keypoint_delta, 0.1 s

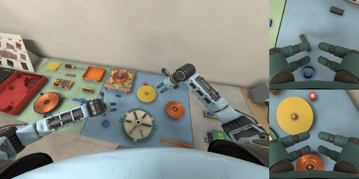R 191 555 381, -22 94 26, 76 0 65, 15, tips 19 -15 109, 19 16 109, -19 16 109, -19 -16 109. L -183 623 257, -3 92 38, 99 -1 10, 15, tips 19 16 109, 19 -15 109, -19 -16 109, -19 16 109. Base. Head -4 57. Camera 672, 0 84 54, 100 0 0

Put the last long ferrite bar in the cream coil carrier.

R500500500497500497504500503t500500500i500499500m500500500r500501500 L492504512477499505480499490t500500500i500500500m500500500r500500500 B500500500 E501500
